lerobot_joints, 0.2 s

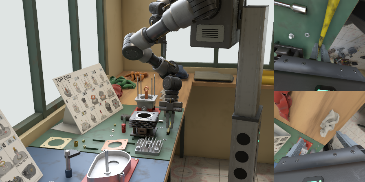R joints 106 40 -124 110 -64 4 7, 490 -311 1089, 0 0 -100, -50 -86 0, 110. L joints 63 -5 -139 106 -70 -26 -48, 224 166 829, -7 33 -94, -98 -21 0, 11. Torso joints 922. Base. Camera -275 1542 1435, 42 -86 -28, -90 -44 -1
{"right_j1.pos": 106.2, "right_j2.pos": 40.0, "right_j3.pos": -124.4, "right_j4.pos": 109.9, "right_j5.pos": -63.8, "right_j6.pos": 3.7, "right_j7.pos": 7.1, "right_grip.pos": 100, "left_j1.pos": 63.1, "left_j2.pos": -4.8, "left_j3.pos": -138.8, "left_j4.pos": 106.2, "left_j5.pos": -69.9, "left_j6.pos": -25.9, "left_j7.pos": -48.1, "left_grip.pos": 10, "t1.pos": 922.1, "forward.pos": 0.0, "left.pos": 0.0, "turn_left.pos": 0.0}

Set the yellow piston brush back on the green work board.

{"right_j1.pos": 106.2, "right_j2.pos": 40.0, "right_j3.pos": -124.4, "right_j4.pos": 109.9, "right_j5.pos": -63.9, "right_j6.pos": 3.8, "right_j7.pos": 7.1, "right_grip.pos": 100, "left_j1.pos": 63.1, "left_j2.pos": -4.9, "left_j3.pos": -138.8, "left_j4.pos": 106.2, "left_j5.pos": -70.0, "left_j6.pos": -25.8, "left_j7.pos": -48.1, "left_grip.pos": 0, "t1.pos": 921.5, "forward.pos": 0.0, "left.pos": 0.0, "turn_left.pos": 0.0}
